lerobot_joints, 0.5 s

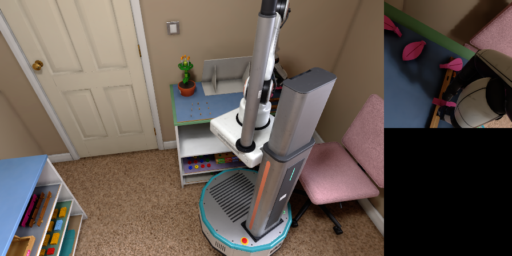R joints 53 30 111 -43 45 86, 347 -451 868, 17 25 -95, -57 -77 -30, 0, tips 19 52 176, 23 83 178, 9 64 89, -14 61 80, -32 60 72. Torso joints 576. Base. Camera -574 730 1766, 64 -37 -67, -53 -85 -4
{"j1.pos": 52.9, "j2.pos": 30.4, "j3.pos": 110.5, "j4.pos": -42.9, "j5.pos": 44.7, "j6.pos": 86.2, "grip.pos": 0, "thumb_x.pos": 19.4, "thumb_y.pos": 52.3, "thumb_z.pos": 175.8, "index_x.pos": 22.7, "index_y.pos": 83.1, "index_z.pos": 178.0, "middle_x.pos": 9.2, "middle_y.pos": 63.9, "middle_z.pos": 89.0, "ring_x.pos": -14.4, "ring_y.pos": 61.0, "ring_z.pos": 79.6, "little_x.pos": -31.5, "little_y.pos": 59.6, "little_z.pos": 72.3, "t1.pos": 576.1, "forward.pos": 0.0, "left.pos": 0.0, "turn_left.pos": 0.0}

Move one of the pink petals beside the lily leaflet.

{"j1.pos": 46.8, "j2.pos": 32.1, "j3.pos": 109.8, "j4.pos": -60.1, "j5.pos": 44.4, "j6.pos": 74.3, "grip.pos": 0, "thumb_x.pos": 19.9, "thumb_y.pos": 59.3, "thumb_z.pos": 173.9, "index_x.pos": 23.7, "index_y.pos": 74.9, "index_z.pos": 175.6, "middle_x.pos": 9.2, "middle_y.pos": 64.4, "middle_z.pos": 89.1, "ring_x.pos": -14.6, "ring_y.pos": 61.3, "ring_z.pos": 79.4, "little_x.pos": -31.0, "little_y.pos": 59.6, "little_z.pos": 72.2, "t1.pos": 576.1, "forward.pos": 0.1, "left.pos": 0.0, "turn_left.pos": 0.0}
